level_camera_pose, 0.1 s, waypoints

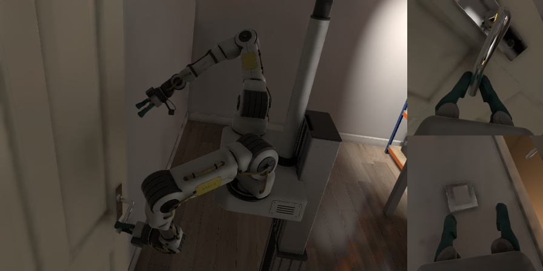R -200 618 1264, -76 61 -24, 27 -5 -96, 72. L -198 850 841, -95 7 30, 19 89 41, 9. Camera 1834, 5 49 87, 100 -10 0
R450655566424561476527495404072 L450713460405507530519589541009

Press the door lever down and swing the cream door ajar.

R450655566424560476527495404072 L463708453407509536515598515000
